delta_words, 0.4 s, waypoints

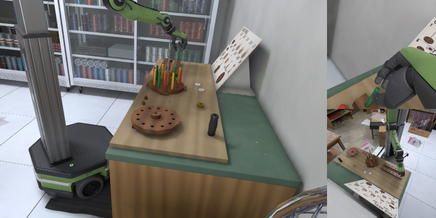R 116 318 1373, 10 97 22, 92 -17 36, 17, tips 15 31 124, 24 63 126, 7 63 125, -10 40 66. Base. Camera 1169, 3 48 88, 100 -7 0

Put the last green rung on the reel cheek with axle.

R left 1 down 8 away 2 tipaway 0 close 1t500502500i500497500m500498500r500500500 B500500500
